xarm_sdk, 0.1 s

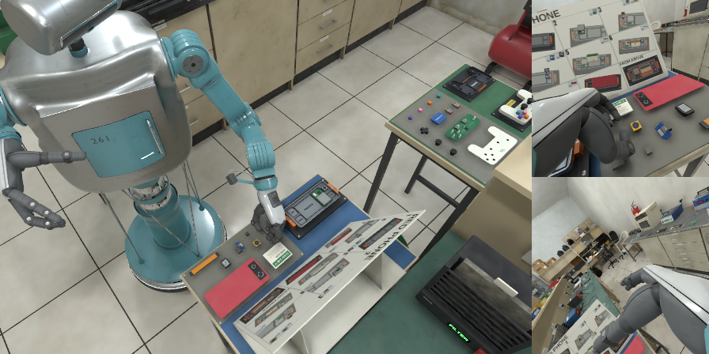R 449 -67 428, 47 85 -23, 84 -51 -19, 96, tips 15 -12 123, 21 106 124, 4 106 125. L 475 267 23, 16 -39 -91, -95 -32 -3, 12, tips 18 -28 107, 17 -66 108, 6 -44 74. Base. Camera 907 107 930, -54 22 -81, 40 91 -2
right.set_servo_cartesian([448.6, -66.9, 428.3, -139.6, -72.6, 19.4])
right.set_gripper_position(850)
right.move_thumb(15.0, -12.0, 123.1)
right.move_index(21.2, 105.6, 124.3)
right.move_middle(4.0, 106.3, 125.3)
left.set_servo_cartesian([475.3, 266.5, 23.4, -178.2, -25.1, -71.9])
left.set_gripper_position(105)
left.move_thumb(17.8, -27.9, 106.9)
left.move_index(17.5, -65.9, 108.0)
left.move_middle(6.1, -43.7, 74.1)
base.move(0.0, 0.0, 0.0)

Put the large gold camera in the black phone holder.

right.set_servo_cartesian([448.7, -67.0, 428.1, -139.6, -72.6, 19.4])
left.set_servo_cartesian([476.9, 260.7, 21.4, -178.2, -25.0, -72.4])
left.set_gripper_position(104)
left.move_thumb(18.0, -28.5, 107.6)
left.move_index(18.1, -65.3, 107.8)
left.move_middle(6.1, -43.7, 74.2)
base.move(0.0, -0.1, 0.0)
